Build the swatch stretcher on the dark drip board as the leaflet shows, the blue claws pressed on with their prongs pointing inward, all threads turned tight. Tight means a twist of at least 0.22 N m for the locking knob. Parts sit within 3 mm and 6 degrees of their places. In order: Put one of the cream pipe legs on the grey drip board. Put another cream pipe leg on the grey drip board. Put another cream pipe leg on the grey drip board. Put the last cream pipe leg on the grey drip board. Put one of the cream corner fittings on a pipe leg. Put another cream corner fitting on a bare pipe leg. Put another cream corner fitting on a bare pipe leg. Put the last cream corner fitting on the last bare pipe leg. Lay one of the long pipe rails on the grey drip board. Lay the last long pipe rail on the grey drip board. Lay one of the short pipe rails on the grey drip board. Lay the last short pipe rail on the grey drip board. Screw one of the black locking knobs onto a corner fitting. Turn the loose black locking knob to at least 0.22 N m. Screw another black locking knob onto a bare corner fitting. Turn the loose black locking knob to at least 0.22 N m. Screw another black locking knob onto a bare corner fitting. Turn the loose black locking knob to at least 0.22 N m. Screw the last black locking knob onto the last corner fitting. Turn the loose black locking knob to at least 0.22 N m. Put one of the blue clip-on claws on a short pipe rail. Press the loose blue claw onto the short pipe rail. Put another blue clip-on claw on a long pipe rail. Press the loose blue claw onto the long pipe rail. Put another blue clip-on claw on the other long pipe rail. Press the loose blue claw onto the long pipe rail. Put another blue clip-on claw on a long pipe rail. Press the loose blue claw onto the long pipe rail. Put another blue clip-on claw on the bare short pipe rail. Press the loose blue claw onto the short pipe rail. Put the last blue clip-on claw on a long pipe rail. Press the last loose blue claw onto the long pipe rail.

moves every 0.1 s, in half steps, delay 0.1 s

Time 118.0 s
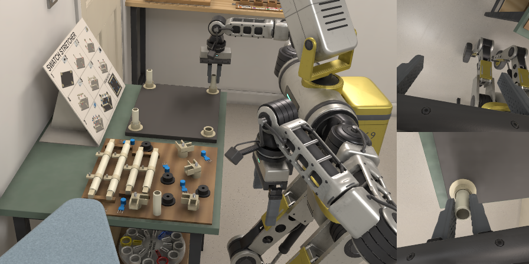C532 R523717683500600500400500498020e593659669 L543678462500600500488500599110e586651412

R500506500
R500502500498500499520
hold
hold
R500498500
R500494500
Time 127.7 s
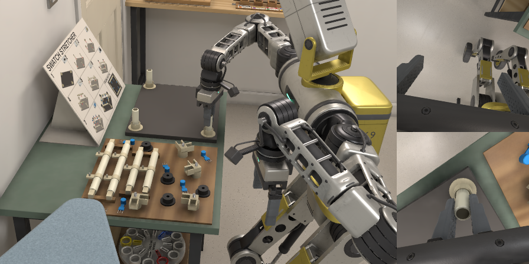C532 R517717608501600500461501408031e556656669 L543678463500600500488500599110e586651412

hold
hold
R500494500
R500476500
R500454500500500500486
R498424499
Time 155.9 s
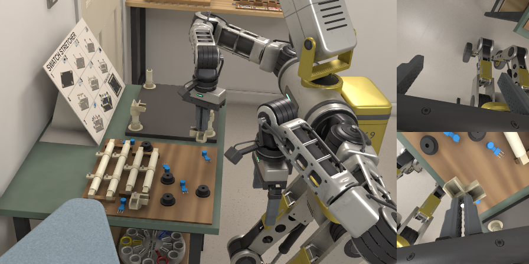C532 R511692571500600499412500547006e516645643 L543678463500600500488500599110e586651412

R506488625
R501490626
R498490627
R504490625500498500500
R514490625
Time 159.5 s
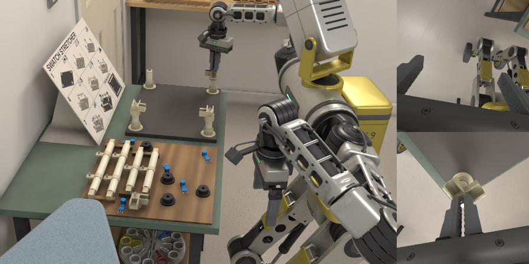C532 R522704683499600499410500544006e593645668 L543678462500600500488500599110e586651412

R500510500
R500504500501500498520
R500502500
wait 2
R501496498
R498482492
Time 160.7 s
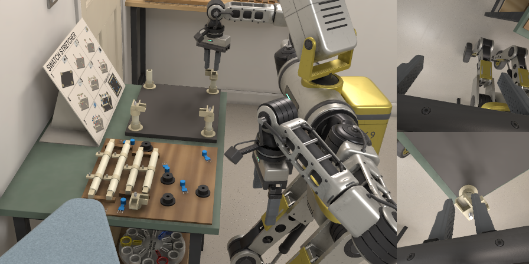C532 R518699668500600499411500545026e588647669 L543678463500600500488500599110e586651412

R462508381500510500500e437516510
R462508381500510500500
R463508382498512499500
R463508382497512501500
R463510382499512502500
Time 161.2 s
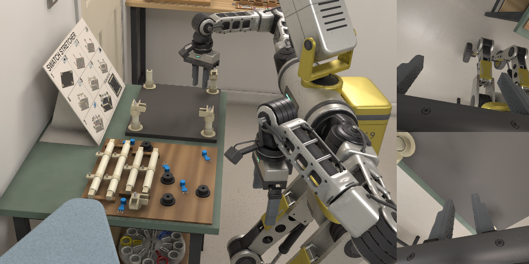C532 R507701636500600500415501553026e567653671 L543678463500600500488500599110e586651412

R462508381500512500500
R460508383500512500500e379534466
R460508383500514500500e382532454
R462508384500514500500
R464508380498512499500
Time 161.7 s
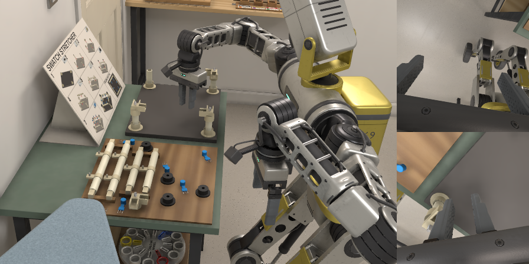C532 R497703604500600500422500562026e536662660 L543678463500600500488500599110e586651412

R462508381499512502500
R462508381499512502500
R463508382500512500500e418504406
R463508382500512500500e427490402
R462508381499510502500e438490399
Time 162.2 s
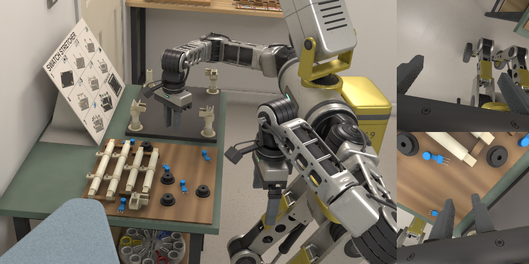C532 R487705573501600500430500571026e511665635 L543678463500600500488500599110e586651412

R462508381499510502500e447492393
R462508381499510502500e457496388
R463508382499510502500
R463508382499508502500
R462508384498506499500
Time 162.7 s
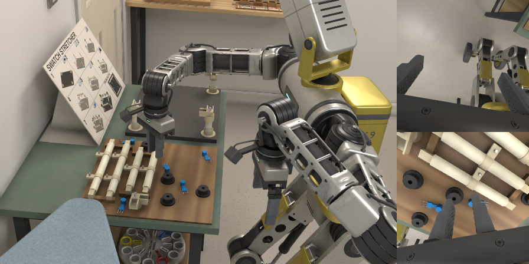C532 R477708541500600501437500577026e501664605 L543678463500600500488500599110e586651412

R463512389497504501500
R468516404499504502500
R478520437
R489522469
R494516491
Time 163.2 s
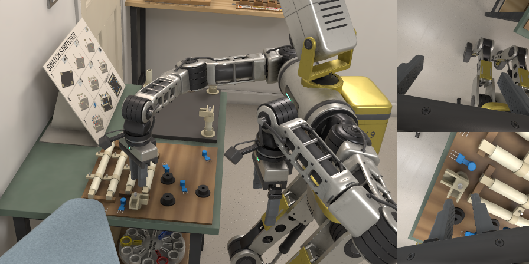C532 R470712518500600501440499580026e502663581 L543678462500600500488500599110e586651412

hold
hold
hold
R497516501
R493530500
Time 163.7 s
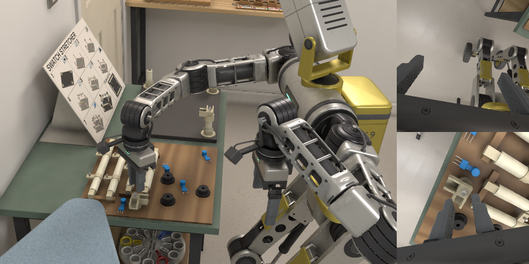C532 R469714517500600500439500580026e502664581 L543678463500600500488500599110e586651412

R494534501
R497528501
R500516500
R500506500
R500502500
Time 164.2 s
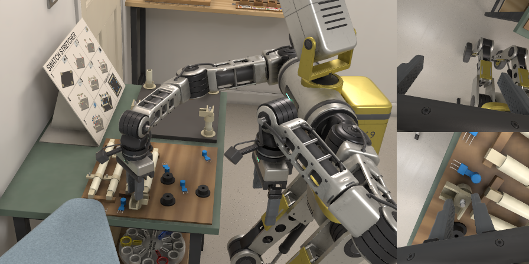C532 R468720517500600500439500580026e502667581 L543678463500600500488500599110e586651412

R500502500498500499474
hold
R500500500500500500500
hold
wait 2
R500476500
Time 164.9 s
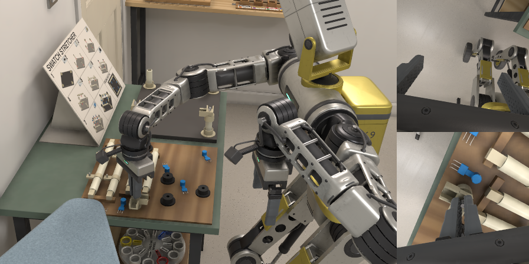C532 R468720517500600500439500580006e502667581 L543678463500600500488500599110e586651412

R500448500
R498412503
R500392512
R499392539
R497410572
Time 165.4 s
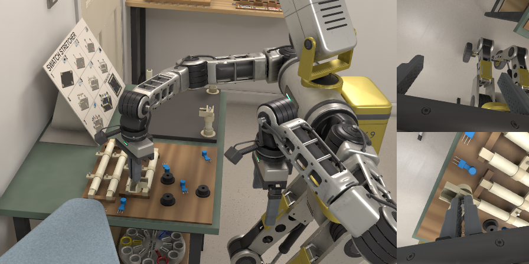C532 R468701519500600500439500579006e501656584 L543678463500600500488500599110e586651412

R495444601e493468597
R495474617e500470613
R495494624e510478620
R495502627
R495504627
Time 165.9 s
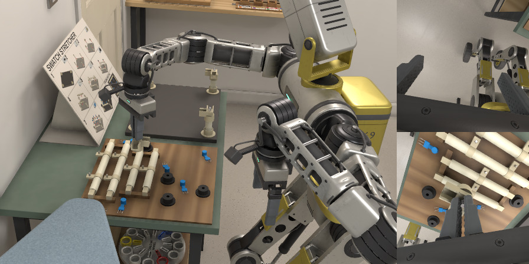C532 R467690548500600499439500580006e502650613 L543678463500600500488500599110e586651412

R495502627
R496502625
R496502625
R494500626
R494500626
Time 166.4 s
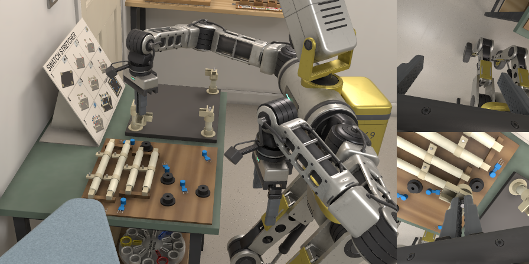C532 R466691582500600499439501579006e512652638 L543678463500600500488500599110e586651412

R496502625
R496502625
R495500624
R494500626500500500500
R495502627
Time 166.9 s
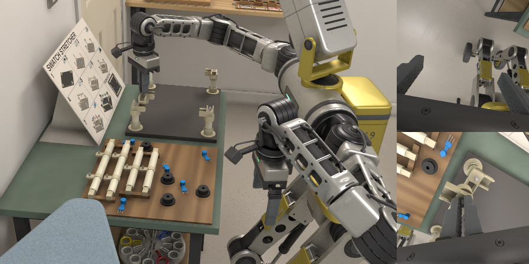C532 R465691615500600499439501579006e526653653 L543678463500600500488500599110e586651412

R496502625
R495502624
R495500624
R496500625
R495500627
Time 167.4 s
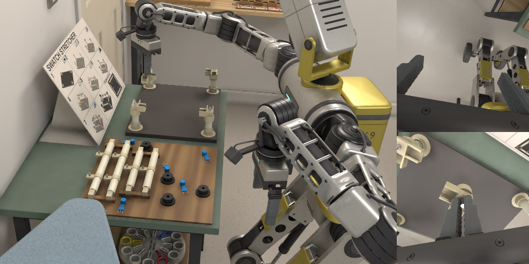C532 R464691649501600499439501580006e533654659 L543678463500600500488500599110e586651412

R494502626
R494504622
R494508603
R494512584
R494518565
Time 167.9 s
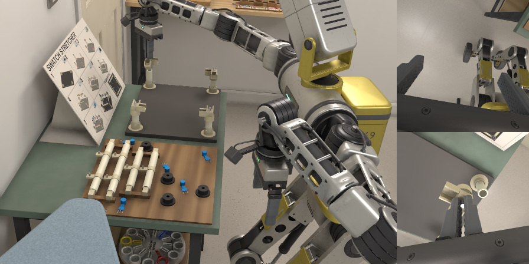C532 R463693680501600498439502580006e527651654 L543678463500600500488500599110e586651412

R496526536
R497526512
R496516502
hold
hold
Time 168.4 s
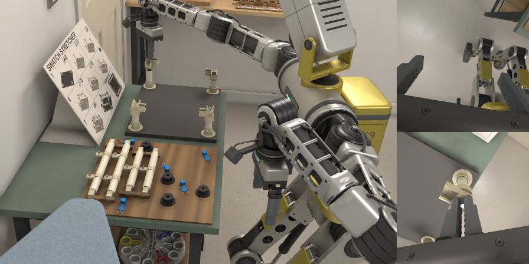C532 R462698687500600499439501579006e524652651 L543678463500600500488500599110e586651412

hold
hold
R501504498
R504508498
R506514499
R503516499
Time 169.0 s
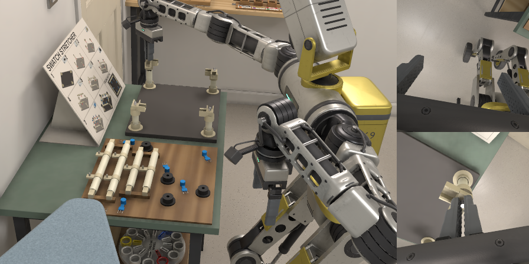C532 R463700687500600499439501579006e526653653 L543678463500600500488500599110e586651412

R500518500
R499518502
R500520500500498500500
R500526500
R500530500
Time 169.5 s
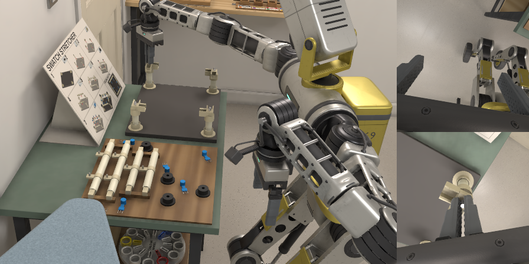C532 R463703687500600500439500579006e526655654 L543678462500600500488500599110e586651412

R500530500
R500524500
hold
hold
R501510503
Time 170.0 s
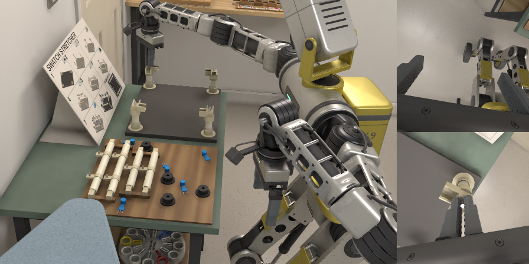C532 R463704687499600500439500579006e527656654 L543678462500600500488500599110e586651412

R501502503499500497520
hold
hold
R500500500
R500496500
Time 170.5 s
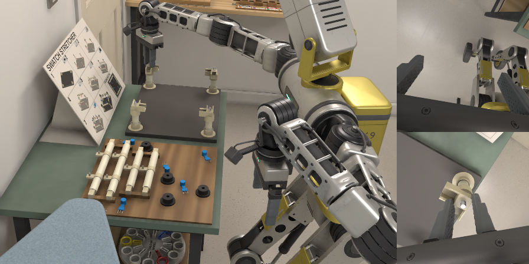C532 R463704687500600500439500579026e526655654 L543678463500600500488500599110e586651412

R500476500
R499454490
R492450450500496500500
R486460410500492500500e524492518
R481480384500486500500e518496513
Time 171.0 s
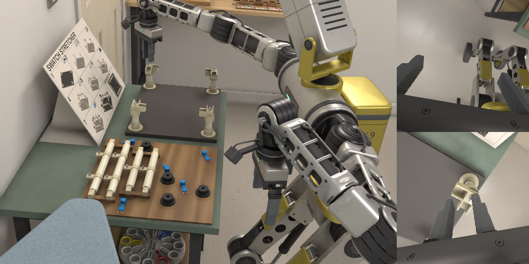C532 R461695677500600500436500577026e529653656 L543678463500600500488500599110e586651412

R482496375500482500500
R481506372500480500500
R480508371498480499507
R480508371498476499500
R480506371497476501500
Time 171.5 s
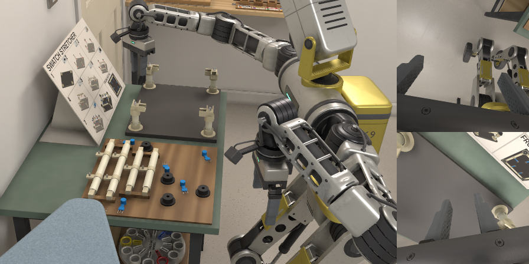C532 R456695643500600500423500564033e526654653 L543678463500600500488500599110e586651412

R480506374499474502500
R480508374500474500500
R480508374500474500500
R480506374498474499500
R480506374498472499500
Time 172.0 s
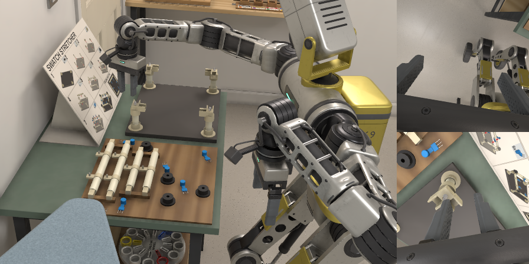C532 R450697609500600500410500544033e514655641 L543678463500600500488500599110e586651412

R480508374500472500500
R480508374500474500500
R480506374499476502500
R479506373499478502500
R480508374499478502500
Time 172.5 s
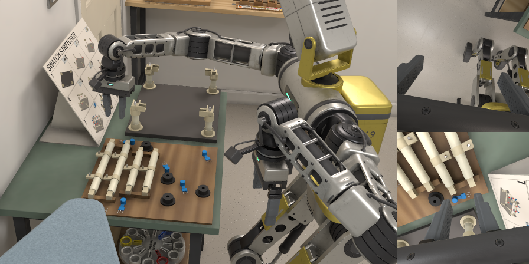C532 R445699576500600500402500521033e503655617 L543678463500600500488500599110e586651412

R481516377500480500500
R481528384500482500500
R486554410499486502500
R492576445499490502500
R495570478
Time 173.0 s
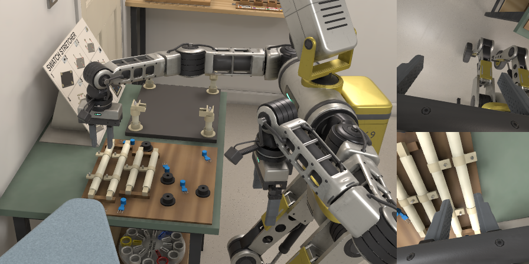C532 R441710549500600500400500507033e500658591 L543678463500600500488500599110e586651412

R499548494
R500524500
hold
hold
hold
R495500504
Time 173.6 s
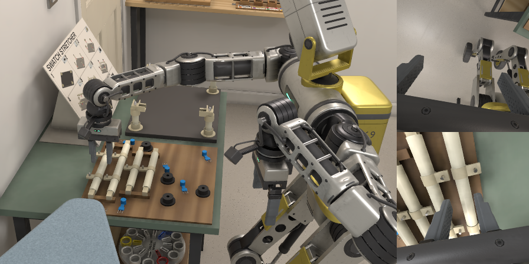C532 R441717549500600500400500506033e500661590 L543678463500600500488500599110e586651412

R494500506503500499500
hold
hold
R499500502
hold
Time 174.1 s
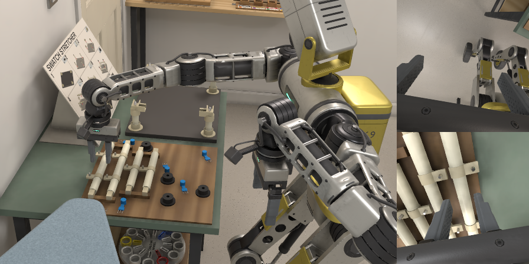C532 R440717549500600501400500506033e500661588 L543678463500600500488500599110e586651412

hold
R500510500498502499500
R498524499
R498534499
R500536500
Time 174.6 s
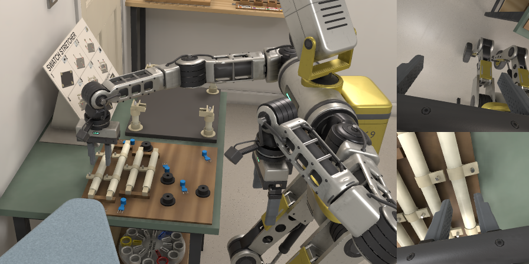C532 R440722549501600500400501507033e501663587 L543678463500600500488500599110e586651412

R500530500499500502500
R500522500
R500512500
R500506500
hold
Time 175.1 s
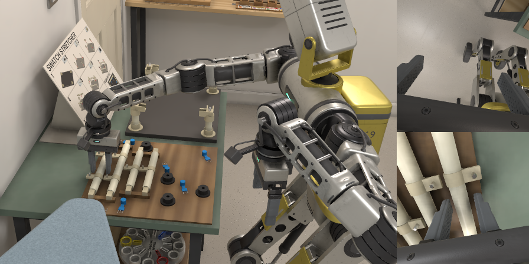C532 R440726549500600500400500507033e501665587 L543678463500600500488500599110e586651412

R500500500
R501500498500500500467
hold
R500500500
hold
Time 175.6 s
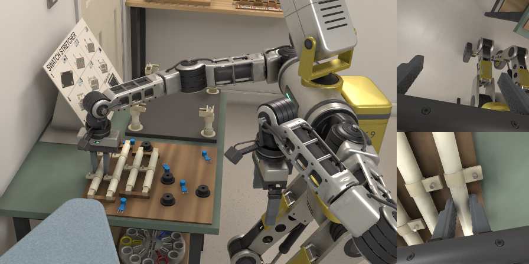C532 R440726549500600500400500507020e501666587 L543678463500600500488500599110e586651412

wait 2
R499474502
R501448510500504500500
R508430543500522500500
R516432583501546498500
R521442610500570500500
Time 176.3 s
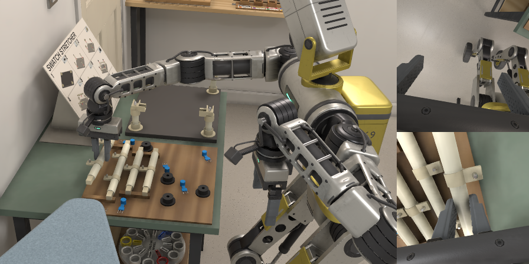C532 R441714558500600500403500524020e500660600 L543678463500600500488500599110e586651412

R523456616500584500500
R525464615499592497500
R522468608499594497500
R520470603501594498500
R519472597501594498500
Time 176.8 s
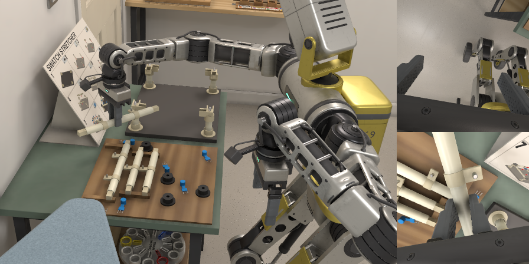C532 R447704588500600500452500588020e507658628 L543678463500600500488500599110e586651412

R520472593501596498500
R519472590501596498500e532486558
R518472592500594500500e534486555
R518472592502594501500e536488548
R518472592501594498500e534490543
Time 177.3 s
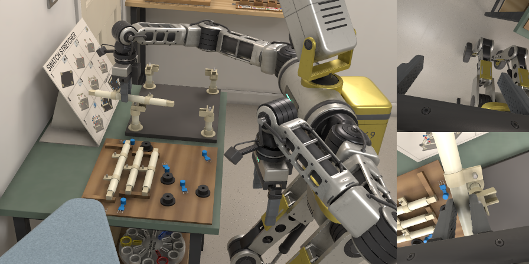C532 R452696612500600500537500593020e516655644 L543678463500600500488500599110e586651412

R518472594501594498500e535490539
R520472600501594498500e538490538
R521472605500594500500
R521474613502592501500
R523488614503586499500
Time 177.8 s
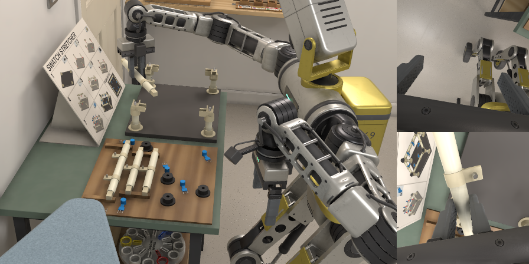C532 R458689640500600500595500532020e526653654 L543678463500600500488500599110e586651412

R517522589501570498500
R511554557500550500500
R505562527500526500500
R502546508
R501524498
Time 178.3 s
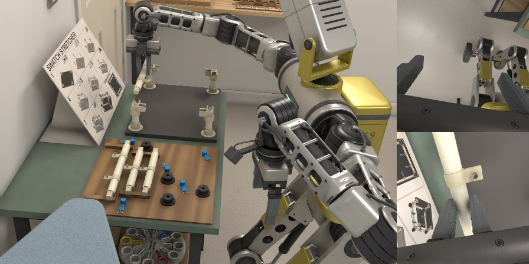C532 R461700654501600500600499493020e531656658 L543678463500600500488500599110e586651412

hold
hold
hold
R498506496497500501500
R497514493494500501500
R499518494
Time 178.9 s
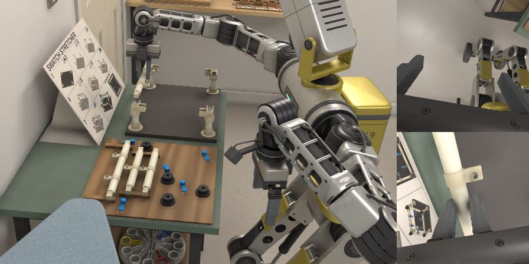C532 R460702653500600498600500493020e532657658 L543678463500600500488500599110e586651412

R500516500497500501500
R501512503
R501508506
R500506504
R499506502
